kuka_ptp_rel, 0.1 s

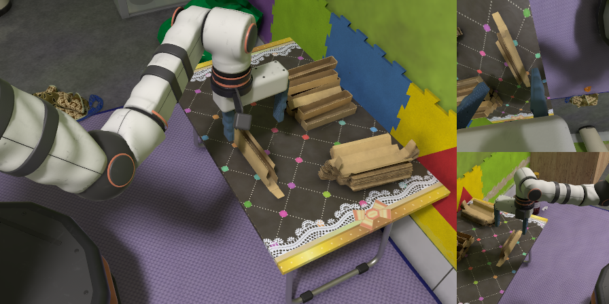R joints 20 20 86 20 -106 -51, 437 -332 410, 0 0 -100, -76 65 0, 96. Torso joints 369. Camera -59 -529 959, 61 25 -75, 37 -93 -1

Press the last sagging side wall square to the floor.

END
